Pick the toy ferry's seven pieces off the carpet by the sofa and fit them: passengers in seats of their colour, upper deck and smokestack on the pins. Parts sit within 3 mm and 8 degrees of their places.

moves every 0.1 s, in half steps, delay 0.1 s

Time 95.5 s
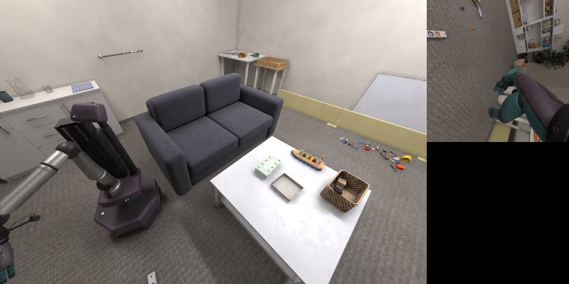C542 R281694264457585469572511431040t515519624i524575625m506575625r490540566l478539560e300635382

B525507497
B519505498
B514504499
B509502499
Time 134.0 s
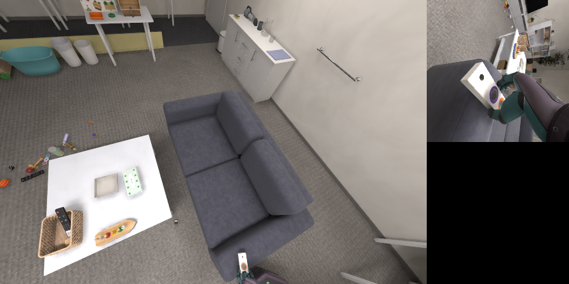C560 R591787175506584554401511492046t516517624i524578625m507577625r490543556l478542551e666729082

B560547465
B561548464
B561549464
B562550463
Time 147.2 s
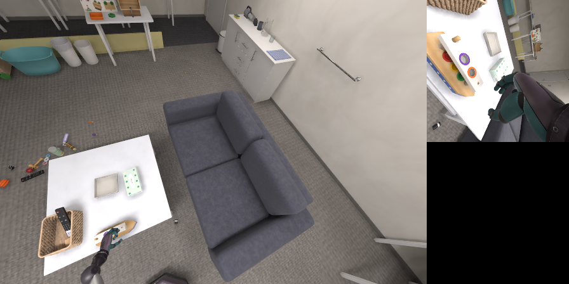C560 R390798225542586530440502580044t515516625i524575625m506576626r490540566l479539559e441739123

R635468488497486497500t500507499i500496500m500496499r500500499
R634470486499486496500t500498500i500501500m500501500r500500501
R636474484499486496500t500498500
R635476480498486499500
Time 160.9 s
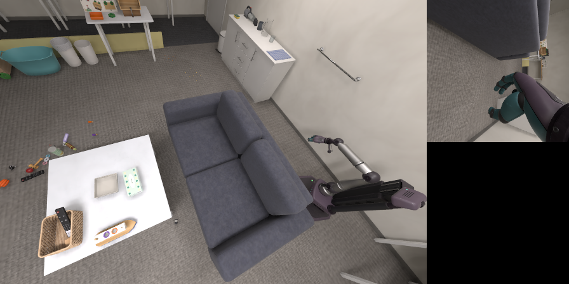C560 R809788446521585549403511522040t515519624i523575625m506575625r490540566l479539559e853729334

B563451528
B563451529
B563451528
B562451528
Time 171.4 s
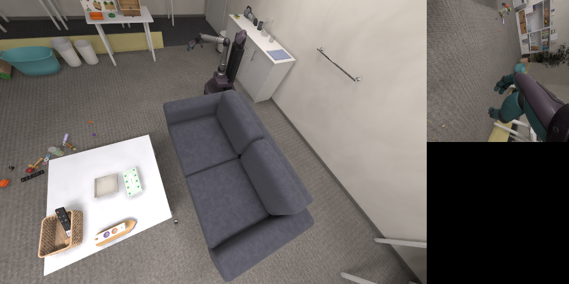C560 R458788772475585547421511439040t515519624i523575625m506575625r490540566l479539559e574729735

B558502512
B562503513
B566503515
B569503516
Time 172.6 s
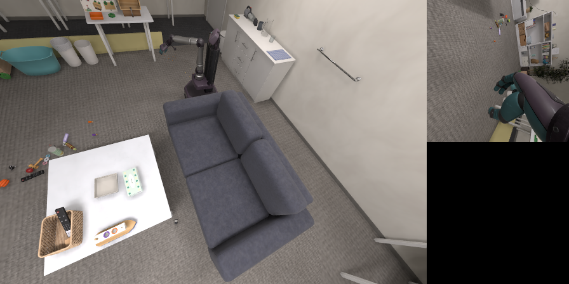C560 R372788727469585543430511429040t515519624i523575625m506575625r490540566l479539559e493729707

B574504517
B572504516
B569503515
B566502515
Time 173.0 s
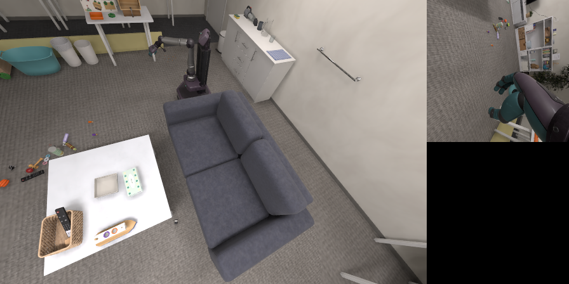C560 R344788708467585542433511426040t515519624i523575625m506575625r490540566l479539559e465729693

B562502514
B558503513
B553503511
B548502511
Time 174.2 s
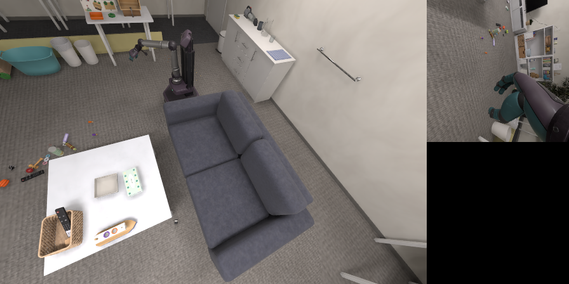C560 R299788675464585539439511421040t515519624i523575625m506575625r490540566l479539559e419729668

hold
hold
hold
B501500500
B506500501
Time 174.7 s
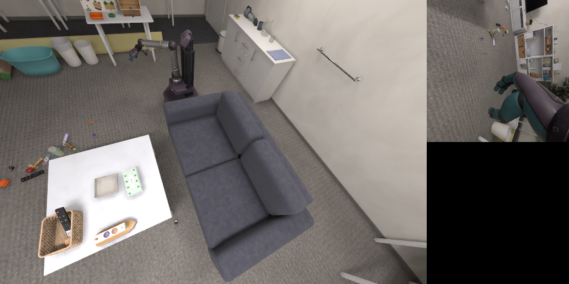C560 R299788676464585539439511421040t515519624i523575625m506575625r490540566l479539559e419729668

B514500503
B522501504
B530501506
B537501507
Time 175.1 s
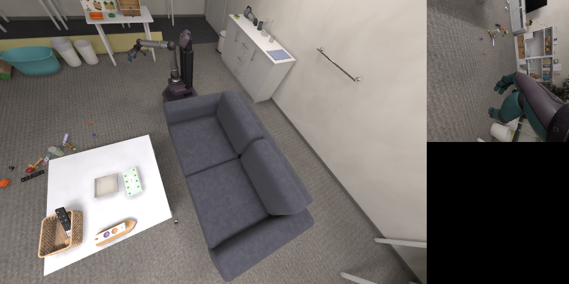C560 R295788672464585539440511421040t515519624i523575625m506575625r490540566l479539559e415729666

B544501508
B550502509
B556502510
B561502512
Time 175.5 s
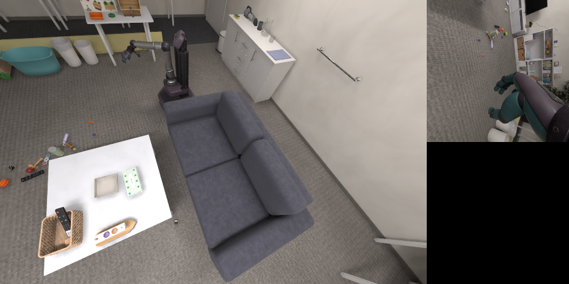C560 R278788659463585538442511419040t515519624i523575625m506575625r490540566l479539559e395729654

B566502512
B570503513
B573503513
B574503514
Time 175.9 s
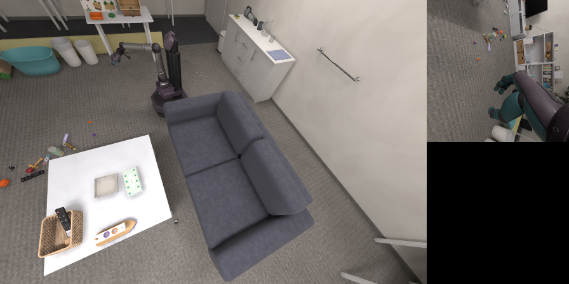C560 R258788642462585537444511418040t515519624i523575625m506575625r490540566l479539559e377729642

B575502514
B576502514
B576502514
B575503514
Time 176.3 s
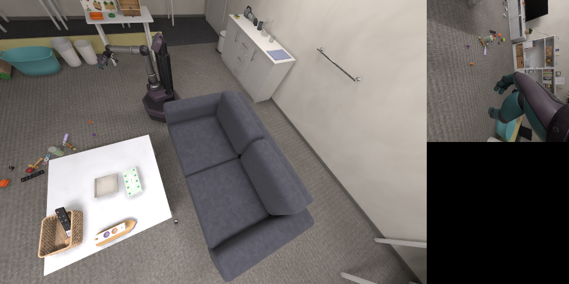C560 R229788617460585535448511415040t515519624i523575625m506575625r490540566l479539559e345729620

B572503514
B569503513
B566502512
B562502511
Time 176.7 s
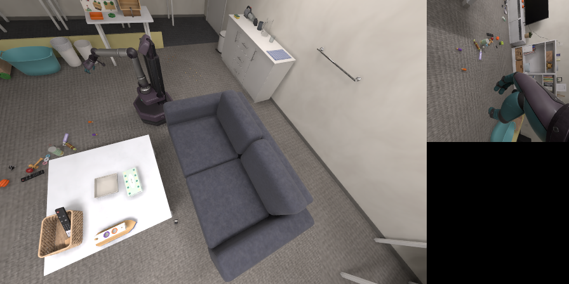C560 R209788596459585534451511414040t515519624i523575625m506575625r490540566l479539559e328729606

B556502511
B550502510
B543501508
B537501507
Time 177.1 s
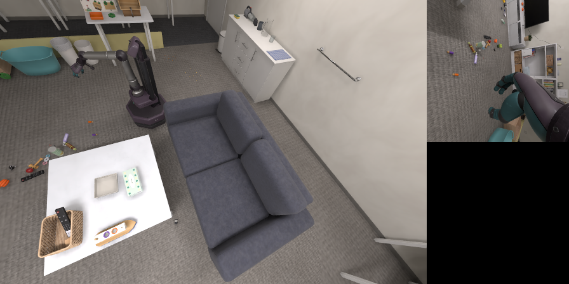C560 R189788576458585532454511412040t515519624i523575625m506575625r490540566l479539559e306729588

B530501506
B522501504
B514500502
B507500501
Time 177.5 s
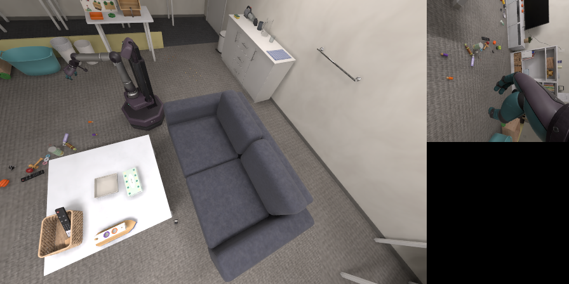C560 R181789567457585532455511411040t515519624i523575625m506575625r490540566l479539559e300729582

B506504494
B513512481
B524522466
B534531453
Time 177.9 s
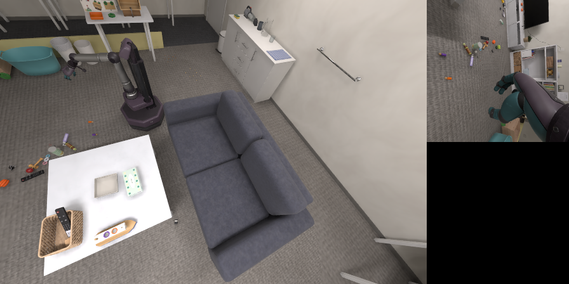C560 R179788567458585532453510412040t515519624i523575625m506575625r490540566l479539559e298729579

B542537443
B548541436
B550542433
B549541433
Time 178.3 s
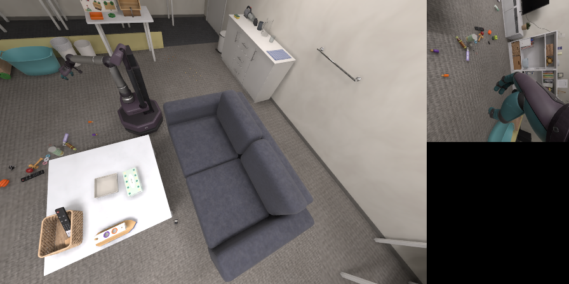C560 R173788566463585539441511420040t515519624i523575625m506575625r490540566l479539559e292729561

B546539437
B540534445
B532528456
B522519469
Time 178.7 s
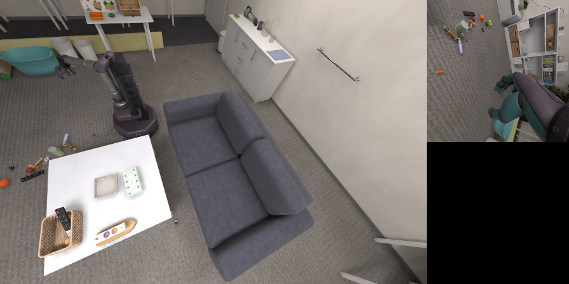C560 R165788567471585545427511432040t515519624i523575625m506575625r490540566l479539559e282729541

B511510484
hold
hold
hold
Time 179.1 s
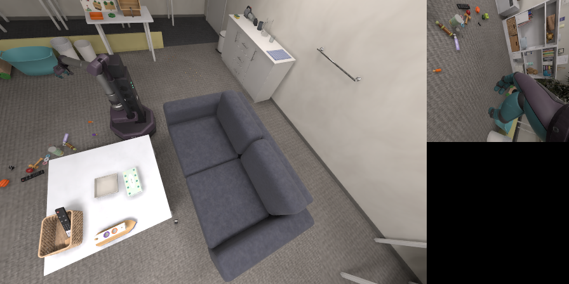C560 R163788568474585546423511437040t515519624i523575625m506575625r490540566l479539559e278729535

hold
hold
hold
B498499502
B491493513
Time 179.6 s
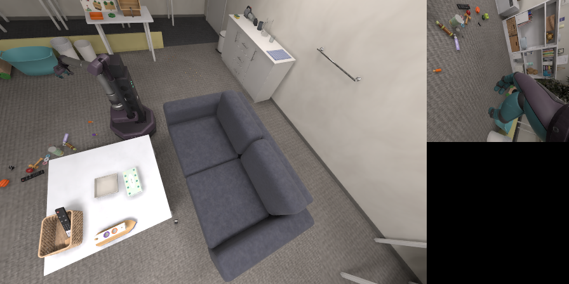C560 R163788568474585546423511437040t515519624i523575625m506575625r490540566l479539559e278729535

B480484531
B469474549
B462468560
B460466563
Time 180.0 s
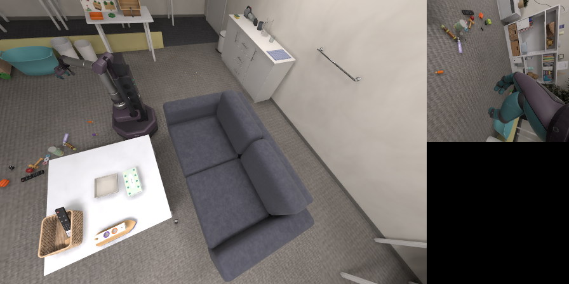C560 R166788565470585544429511431040t515519624i523575625m506575625r490540566l479539559e283729541

B463469558
B472476545
B484487526
hold
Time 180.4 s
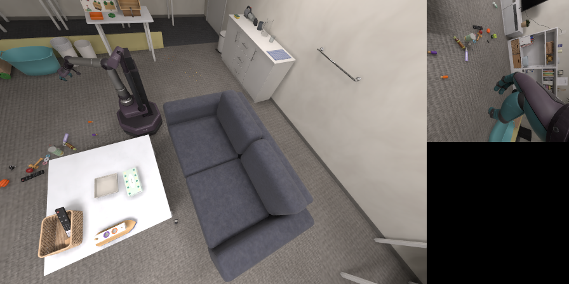C560 R174788560463585538441510420040t515519624i523575625m506575625r490540566l479539559e294729557

hold
hold
hold
hold
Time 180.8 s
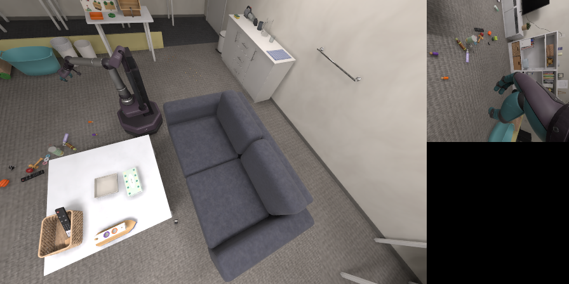C560 R174788560463585538442511419040t515519624i523575625m506575625r490540566l479539559e294729556

R500528492493510504500
R500558484483520508500
R502588475476530510500
R506598472472536511500
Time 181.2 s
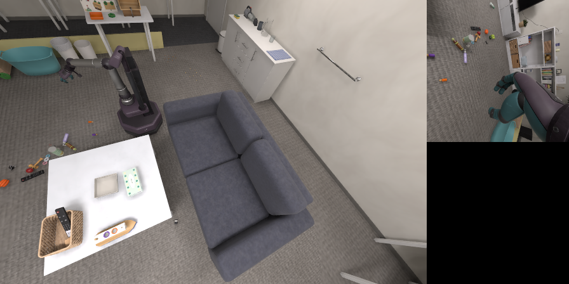C560 R174794558463586536437505423040t515519624i523575625m506575625r490540566l479539559e294729556

R505602468470538511500
R504602464470538511500
R500600459469538509500
R499600455469538508500
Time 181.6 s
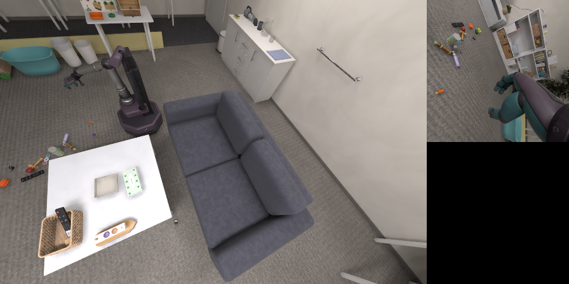C560 R174811552465589529422489439040t515519624i523575625m506575625r490540566l479539559e293729557

R498598451467538508500
R498598449467538508500
R500598449469538508500
R502600448469538508500
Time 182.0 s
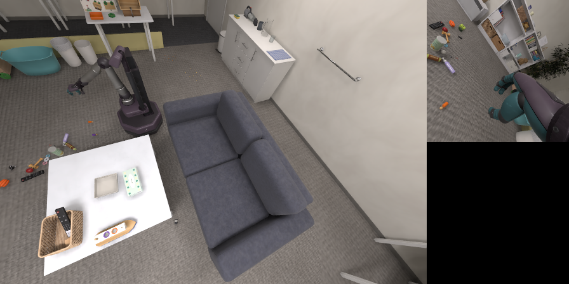C560 R174827544466592519411476460040t515519624i523575625m506575625r490540566l479539559e284730559

R505602445469540508500
R509604442469540508500
R512604439469540508500
R514606439469538509500
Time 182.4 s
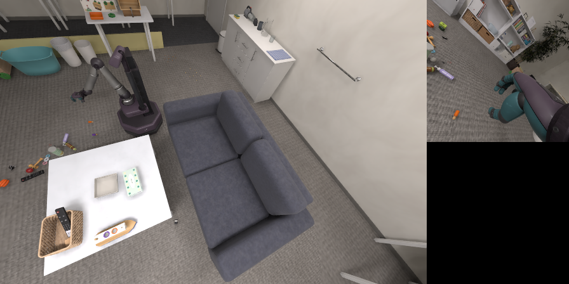C560 R175845534466594510406468486040t515519624i523575625m506575625r490540566l479539559e268734559

R516608439471538509500
R520608438471540509500
R521608435471540509500
R525610434471540509500
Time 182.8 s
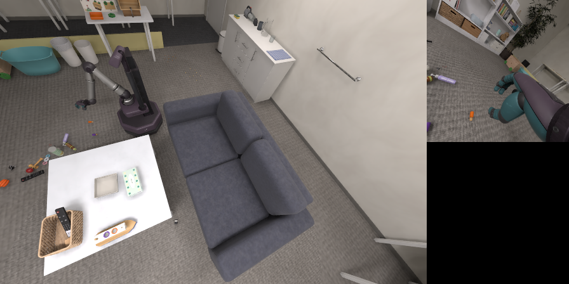C560 R177862523463593502408463513040t515519624i523575625m506575625r490540566l479539559e247745556

R524610437471540509500
R525612441471540509500
R522612445471542507500
R521612452471540507500e428632441
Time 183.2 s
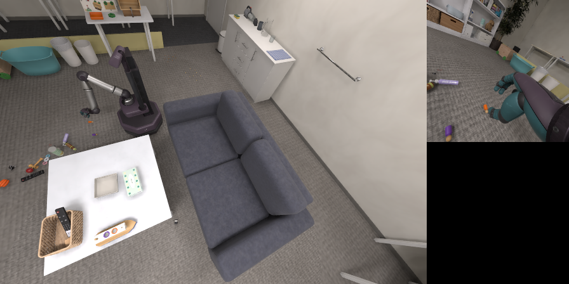C560 R181881513458591495416464540040t515519624i523575625m506575625r490540566l479539559e229763545

R516612457471540507500e440634449
R514614464471540507500e451636452
R511616469471540507500e463634456
R507616476471540507500e470632468
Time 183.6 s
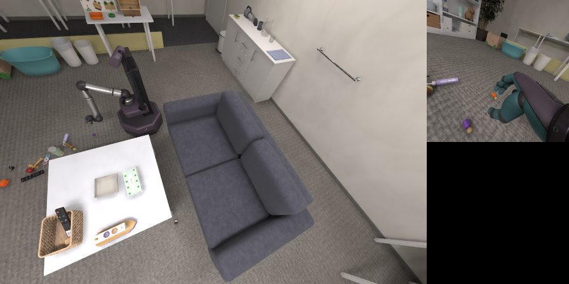C560 R183900505453588491430469564040t515519624i523575625m506575625r490540566l479539559e218784536

R500616482471540509500
R497616486469540509500
R495616489469540508500
R496614493469540508500
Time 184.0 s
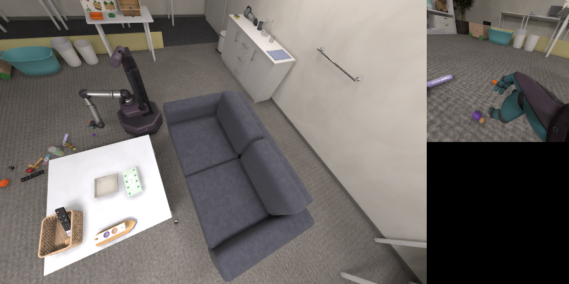C560 R183919502447584488448479583040t515519624i523575625m506575625r490540566l479539559e214806531

R501614498466536504500
R504610501466530502500
R500598502473520500500
R492582500484512500500
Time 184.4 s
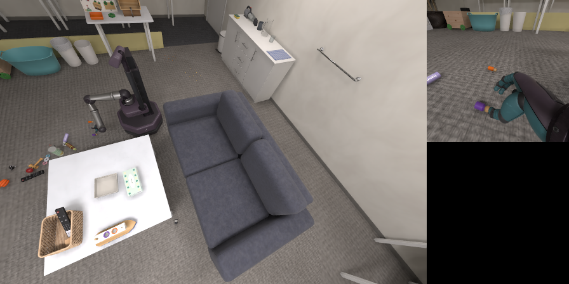C560 R183940501442579483468496595040t515519624i523575625m506575625r490540566l479539559e214828530

R491552498
R494526499496502499500
hold
hold
